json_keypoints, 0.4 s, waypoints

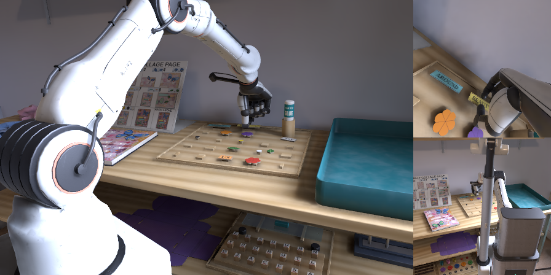R 834 197 22, 1 0 -100, 94 35 1, 6, tips 24 46 155, 26 85 157, 9 61 93, -13 57 83, -30 57 75. Base. Camera -88 -465 353, 69 66 -31, 68 -73 -4
{"arm": {"points": [833.3, 196.8, 141.5, 822.2, 192.2, 21.4, 846.5, 201.4, 21.6], "thumb": [24.4, 45.6, 154.9], "index": [25.6, 84.7, 156.5], "middle": [9.2, 61.2, 93.3], "ring": [-13.5, 57.2, 83.4], "little": [-30.2, 57.3, 75.3]}, "base": [0.0, 0.0, 0.000]}

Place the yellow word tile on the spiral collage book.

{"arm": {"points": [783.1, 236.8, 166.3, 774.6, 232.4, 46.2, 793.3, 239.6, 46.3], "thumb": [25.1, 49.6, 153.0], "index": [26.3, 80.2, 154.6], "middle": [9.2, 62.2, 89.8], "ring": [-14.7, 59.4, 80.8], "little": [-30.2, 58.3, 73.2]}}
